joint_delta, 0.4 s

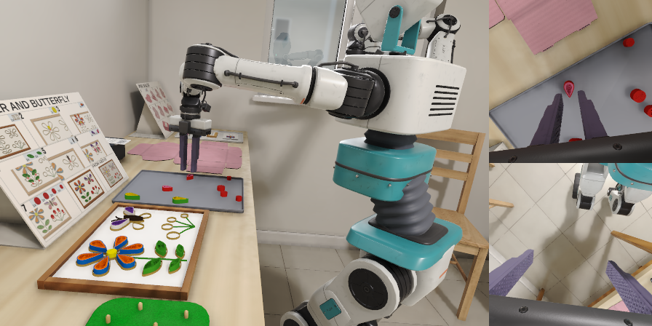R joints -16 138 44 124 -41 80 -125, 312 -203 273, 0 0 -100, 0 100 0, 128. L joints 98 48 -110 80 -82 78 -30, 530 328 47, -1 0 -100, -87 -49 1, 27. Torso joints 320. Base. Camera -318 856 370, 71 -65 -28, -65 -75 9

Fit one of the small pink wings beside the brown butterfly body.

L481479504486495481461500
